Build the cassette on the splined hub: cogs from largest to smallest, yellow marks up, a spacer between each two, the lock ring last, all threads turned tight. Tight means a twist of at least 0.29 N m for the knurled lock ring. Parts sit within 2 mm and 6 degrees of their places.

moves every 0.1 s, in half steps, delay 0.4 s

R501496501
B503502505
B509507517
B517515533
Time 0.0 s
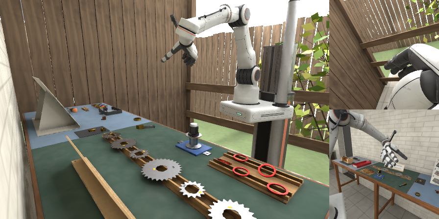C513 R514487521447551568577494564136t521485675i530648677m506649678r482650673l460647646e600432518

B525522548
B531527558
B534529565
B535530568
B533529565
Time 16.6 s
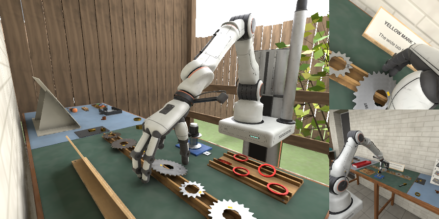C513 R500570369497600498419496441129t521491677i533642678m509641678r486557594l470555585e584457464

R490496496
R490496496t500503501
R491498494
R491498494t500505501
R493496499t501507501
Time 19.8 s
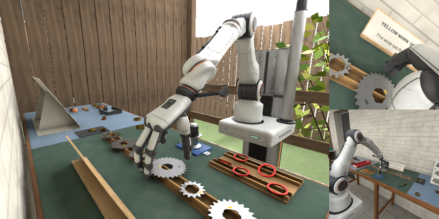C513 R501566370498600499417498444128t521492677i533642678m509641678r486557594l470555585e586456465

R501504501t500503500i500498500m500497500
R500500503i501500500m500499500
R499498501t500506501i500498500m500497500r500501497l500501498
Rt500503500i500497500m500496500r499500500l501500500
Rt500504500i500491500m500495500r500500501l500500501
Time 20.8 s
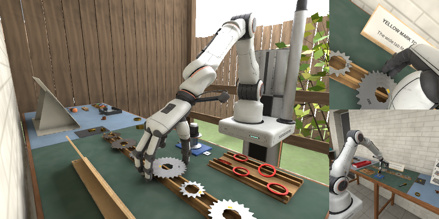C513 R501569370498600499417497444115t522498677i534633678m509635678r486557594l470555585e585456464

Rt500511501i500495500m500497500l501501496
Rt500509501r500500496
Rt500509501i499494501m500495500r500500496l501501496
Rr500500496
Rr500501496l500501497
Ri500495500r500501496l500501497
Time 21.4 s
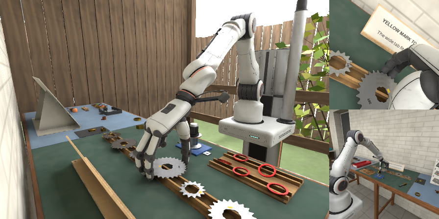C513 R501569370498600499417497444110t522500677i534631678m509632678r486557590l470556581e585456464

hold
R500490503t500510501r499501496l500501497
R500482503
R503464506500508500500r499501497l500501497
R506446511500518500500
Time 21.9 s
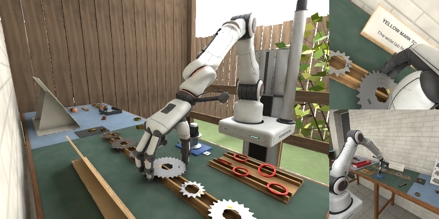C513 R501569370498600499417497444110t522500677i534631678m509632678r486558584l470558576e585456464

R513430518500534500500r500502498
R520426528500550500500
R523426534501558501500
R523430537503558500500
R521446538503560500500
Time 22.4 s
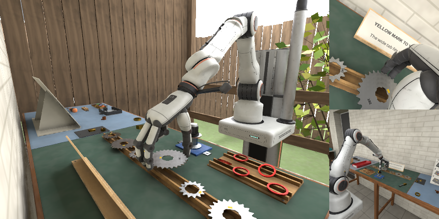C513 R502561372498600499412497453110t522500677i534631678m509632678r486559580l469559573e588454466

R523464539503562497500
R524482538503560497500
R524494538504558499500
R526498539504560499500
R526496539503562497500
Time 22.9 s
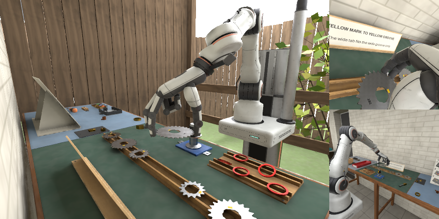C513 R508544382497600499401497513110t522500677i534631678m509632678r486560579l469559572e596451468

R526498539503560497500
R524498538503560497500
R524498538503562497500
R523498539503560497500
R524498541503560497500
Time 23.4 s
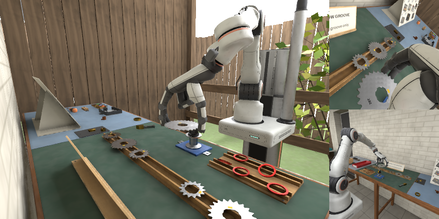C513 R514544391498600500420498560110t522500677i534631678m509632678r486560579l469559572e595453464

R523498539501560499500
R523496539501560499500
R523498539503560497500
R520500537503556497500
R517504531500550497500
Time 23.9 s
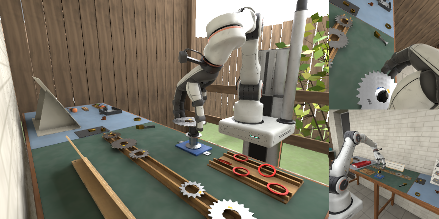C513 R520544402499600501466498594110t522500677i534631678m509632678r486560579l469559572e591458459

R511508520500534497500
R506510511501518499500
R503506506501508499500
hold
hold
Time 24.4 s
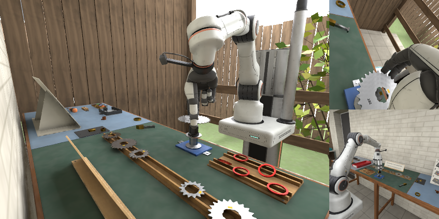C513 R526545411499600501516499599110t522500677i534631678m509632678r486560579l469559572e586460458

Rt501509501i499495501r500501500
hold
hold
hold
hold
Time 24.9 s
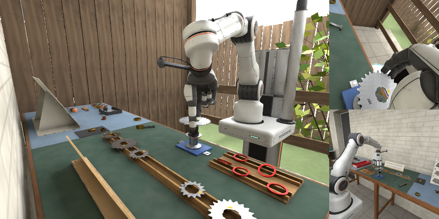C513 R526546411500600502521498598110t522500677i534631678m509632678r486560579l469559572e584461458

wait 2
R499496501
R497498503
R496500504
R497504506
R499508504
R500514503
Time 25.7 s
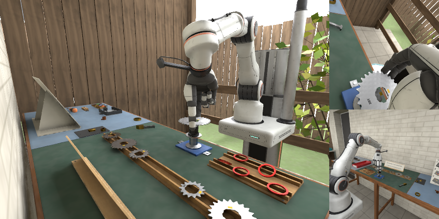C513 R526546411500600502521498598110t522500677i534631678m509632678r486561580l469559572e584461458

R501518501
R501518501
R500518503
R500518503
R500516503
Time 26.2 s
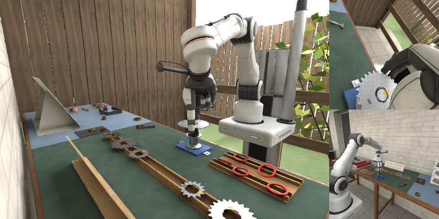C513 R525550412500600502521498598110t522500677i534631678m509632678r486561580l469559572e583461457

R499514501
R500510503
R500506503
Rt500507501i499496500m501497500
R500498503t500502500i500499500m500499500
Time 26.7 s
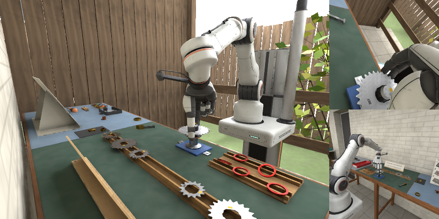C513 R525556412500600502521498598110t522500677i534631678m509632678r486561580l469559572e583463456

Rt500499500i500501500m500501500
Rt500499500i500501500
Rt500498500i500502500m500502500
Rt500498500i500503500m500503500
Rt500497500i500503500m500504500
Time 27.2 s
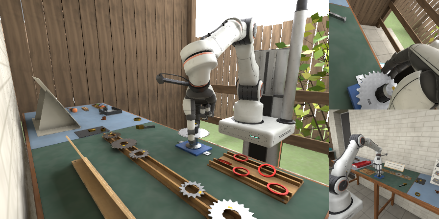C513 R525558412500600502521498598111t522499677i533631678m509632678r486561580l469559572e582463456

Rt500499500i500504500m500504500r500500504l501497503
Rt500499500m500503500r500499506l501496505
Ri500502500r500495507l501498507
Ri500501500r500497507l500499505
Rr499501505
Rr499501505l500500502
Rr500500503l501500502
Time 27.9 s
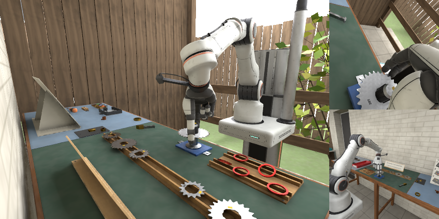C513 R525558412500600502521498598121t522495677i534637678m509638678r486560583l470557575e582463456

Rl501500502
Rr500499502l501500503
R501490501
R501482501500498500500t500502500i500498500m500497500
R504464499500490500500t500508500i500493500m500492500
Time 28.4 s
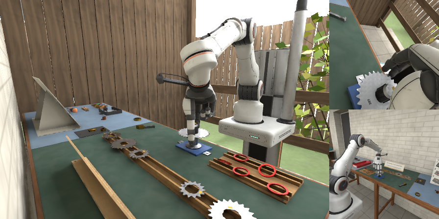C513 R525558412500600502521498598122t521495677i534638678m509638678r486558592l469556582e582463456

R507448496500480500500t500511500i500489500m500488500
R518442490499464501500t500511500i500489500m500488500
R527452484500448500500t500511500i500489500m500488500
R531470480500440500500t500511500i500489500m500488500
R532486479500438500500t500510500i500489500m500488500
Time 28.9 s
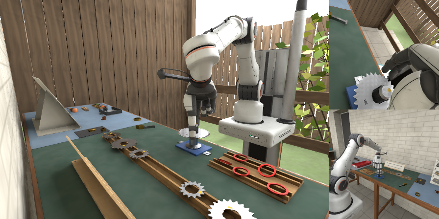C513 R526553411500600502516498599111t522500677i534633678m509633678r486557594l470556584e584462457

R534492477500438500500t500509500i500489500m500488500
R532494479499440501500t500509500i500488500m500488500
R532496479497438500500t500509500i500495500m500495500
R534496480497438500500t500509500i500494500m500496500
R532496479499440501500t500502499m500497499r500500499
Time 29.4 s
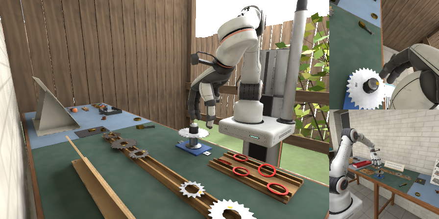C513 R533544406500600502465498594076t522517677i534615678m509613678r486557594l470556584e595454463

R532496479500440500500t500510498i499491499m500492498r500501496l500500498
R532496479499440499500t499500500i500499500m501500500r500501500l500500501
R532496479497440500500t500509499i500496499m500497500r500500499l500500499
R532496479497440500500t500498501i501503500m500504501r500500502l501500501
R532498479499438499500
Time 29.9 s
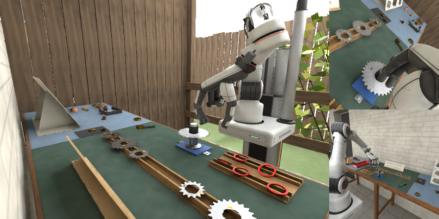C513 R542544399499600502418498557054t522528676i534603678m509602677r486557594l470556584e606447474

R531510480497438497500
R531524480496438499500t500498500
R530544479496440499500
R531558477497440500500
R528562480499442499500
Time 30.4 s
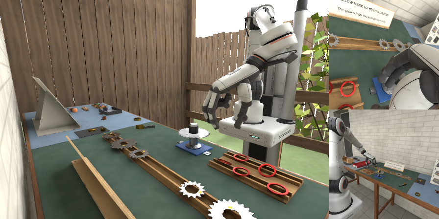C513 R551545392499600501400499502050t521531677i534603678m509603678r486557593l470556584e612443487

R523556486497448497500
R513538493496466499500
R507518499496484499500
R503502500496494499500
R499498501
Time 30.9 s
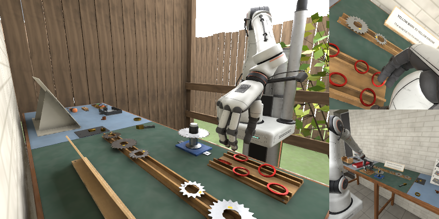C513 R560559385499600502415500447052t521530676i534603678m509603678r486557594l470556584e614442492

hold
hold
hold
hold
R497496503
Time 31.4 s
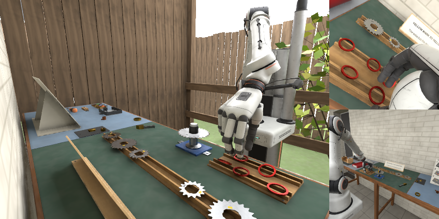C513 R561564384499600499423499437052t521530676i534603678m509603678r486557594l470556584e613442491

hold
R499498501
R499498501
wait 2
R499498501t500502500i500499500m500499500
R499500499t500506500i499498500m500498500r500500497l500500497
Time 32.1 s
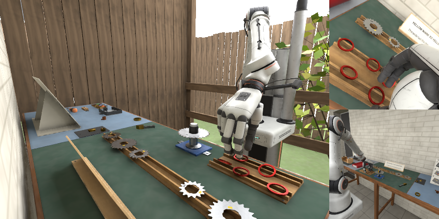C513 R561564384499600499422499437052t521530676i534603678m509603678r486557594l470556584e613442491

R499508499t500502500i499500500m500499500r500499500l500499500
R500514500t500499500r500500501l500500501
R500518500r500500502
R500516500i501500500
R500510503500500500500
R499504504
hold
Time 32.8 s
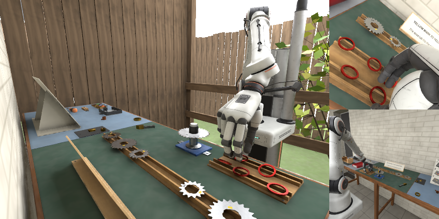C513 R561566384499600499422499437048t521533676i533602678m509602678r486557593l470555584e612442489

hold
Rt500502500i500498500m500498500
Rt500504500i500496500m500496500
Rt500504500m500496500
Rt500504500i500495500m500496500
Rt500503500i500496500m500496500
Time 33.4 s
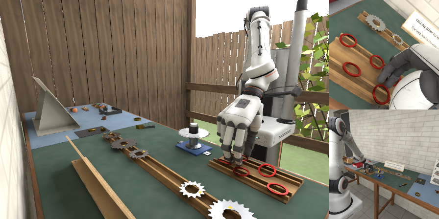C513 R561569384499600499422499437050t521531676i534602678m509602678r486557594l470555585e612443487

Rt500501500i499500500m500499500
Rt500504499i499500500m500498499r500500497l501500497
Rr500500496l501501496
Rt500505499i500498500m500497499r500500496
R499492501r500500496l501501496
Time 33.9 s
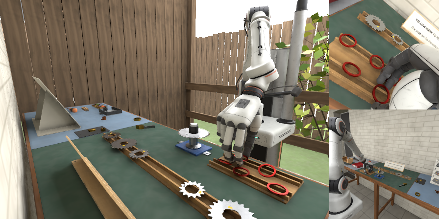C513 R561569384499600499422499437040t522536677i534597678m509597678r486557594l470556585e612443487

R499484501r500500496
R496464504r500501496l500501497
R489446511r500501496l500501497
R470434524
R454430538r499501498l500501498
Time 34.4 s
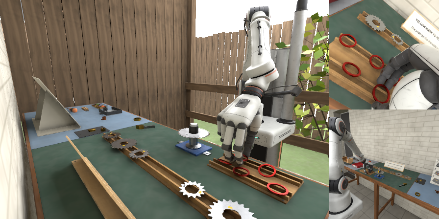C513 R561569384499600499422499437039t522537676i534597678m509597678r486557588l470557579e612443487

R441432548
R431438556r499502499
R425450561
R423462564
R424478563
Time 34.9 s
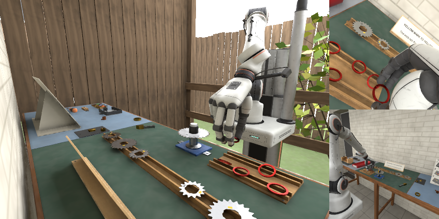C513 R553554390499600499422499437039t522537676i534597678m509597678r486558584l469558575e615441497

R427492560
R444502546
R463506531
R480510517
R493512507
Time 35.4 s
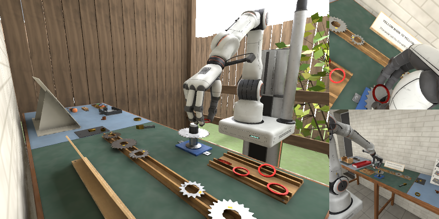C513 R533544406500600499422499437039t522537676i534597678m509597678r485559583l469559575e619441504

R500508503
hold
hold
hold
hold
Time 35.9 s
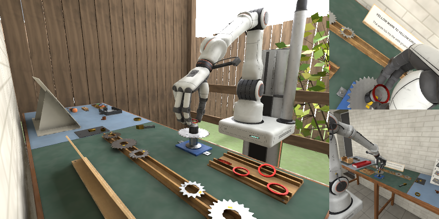C513 R525547412500600499422499437039t522537676i534597678m509597678r485560583l469559575e617441503

R503498500
R504498499
R504502499
R503508500
R503514500
R501516501
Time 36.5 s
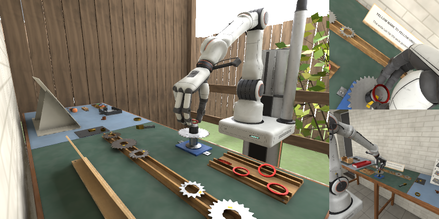C513 R526547412499600500422499437039t522537676i534597678m509597678r485560583l469559575e617441503

R501516501
R501516501t499504499
R501514501
R499508501
R499504501t499503500
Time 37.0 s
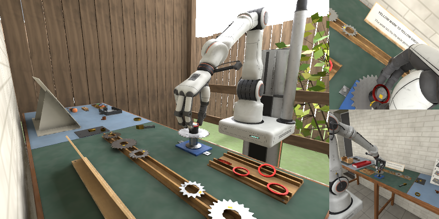C513 R526550412499600500422499437039t522537676i534597678m509597678r485560583l469559575e616441502

Rt500501500i500499500m500499500
Rt501500500i500501500m500501500
Rt501499500i500502500m500502500
Rt500498500i500503500m500502500
Rt500497500i500503500m500503500
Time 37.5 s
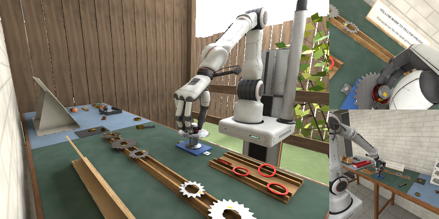C513 R526554411499600500422499437039t521537676i534597678m509597678r485560583l469559575e615441501

Ri500503500r500499502l500499502
Rt500498500r500499503l501498505
Rt500498500m500501500l500499504
Rr500500503l500500504
Rr500500503l500500502
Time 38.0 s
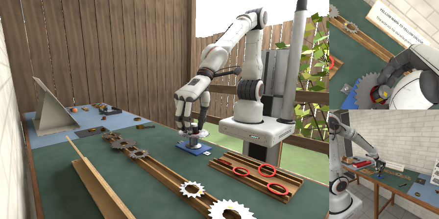C513 R526554411499600500422499437044t521534676i534599678m509600678r485560583l469559575e615441500

Rl501500502
Rr500500503l501500502
Rr500500503l501500502
Rr500500503l501499502
R501498501r500500502
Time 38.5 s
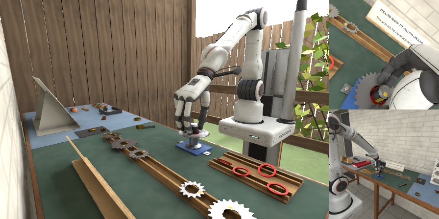C513 R526554411499600500422499437048t521532676i534601678m509602678r486558588l469557581e615441501

Rr500499502
Rl501499501
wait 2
R501492501
R501484501t500497500i500503500m500503500
R499468501t500491500i500509500m500509500
R493456501500502500500t500486500i500514500m500514500
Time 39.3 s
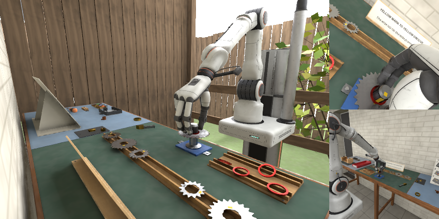C513 R526554411499600500422499437049t521532676i534601678m509602678r486557593l470555585e615441501

R477456503500506500500t500483500i500516500m500516500
R458468503500510500500t500483500i500517500m500517500
R431482505500516500500t500483500i500517500m500517500
R411492505500520500500t500488500
R404498506500520500500
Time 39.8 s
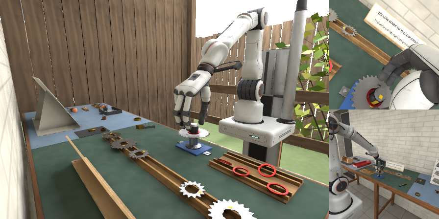C513 R526548411499600499422499438066t521523676i534610678m509610678r486557593l470555585e617441502

R401498506500522503500
R400500508500522503500
R401506506500522503500
R401520506500520503500
R405536505501520504500
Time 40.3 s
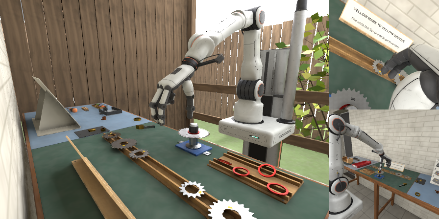C513 R507544412500600499413500450110t521501677i534632678m509632678r486557593l470555585e607442495

R407548506500520506500
R414554505499520504500
R421554506499518504500
R435548506500516506500
R456532505501512504500
